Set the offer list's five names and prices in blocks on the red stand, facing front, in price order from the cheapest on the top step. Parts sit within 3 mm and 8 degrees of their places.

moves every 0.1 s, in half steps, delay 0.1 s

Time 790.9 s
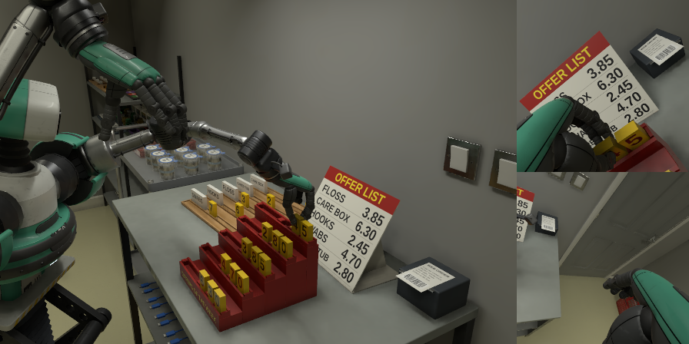C520 R454539407499600500599501487096t515488623i521606624m504606625r487607622l472604602e393556372 L522615490503600501411503455009t515466624i523442625m506443625r489457556l478459551e438570540

hold
L500500500t501493498i500503499m500504499
Lt501500500i500499500m500501500
L500502500t500501500m500499500
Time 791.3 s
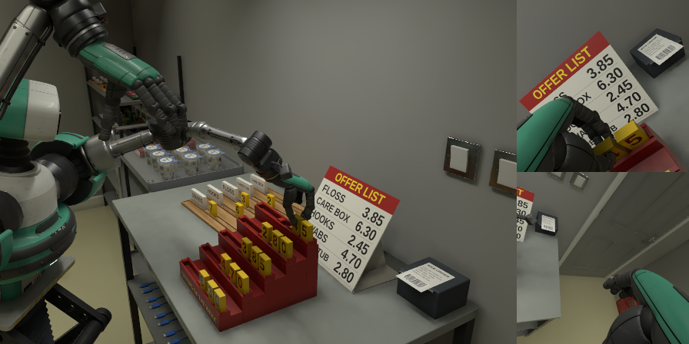C520 R454539407499600500599500487096t515488623i521606624m504606625r487607622l472604602e393556372 L522615490503600501411503455011t515468625i524441626m506442626r489457556l478459551e438570540

Lt500501500i500498500m500498500
L498498501t500501500i500498500m500497500
L498494501t500502500i500497500m500497500
L500484500t500508500i500491500m500491500r500501502l500501502
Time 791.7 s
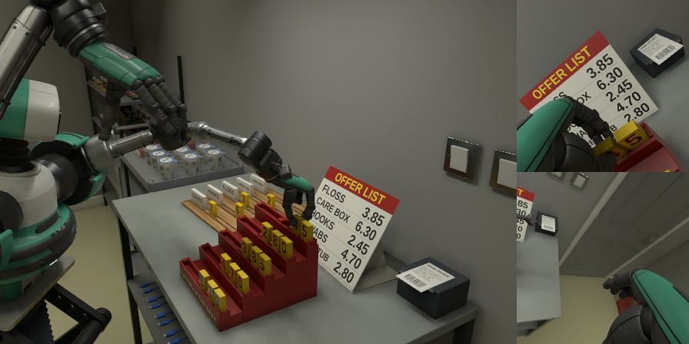C520 R454540407499600500599501487096t515488623i521606624m504606625r487607622l472604602e393556372 L522615490503600501411503455016t515469625i523439626m506439626r489457556l478459551e438570540

L500472500i500491500m500491500r500502506l501502505
L499462503r500501505l500501504
L497460508e492480502
L494472525r500500502l501500502e491484519
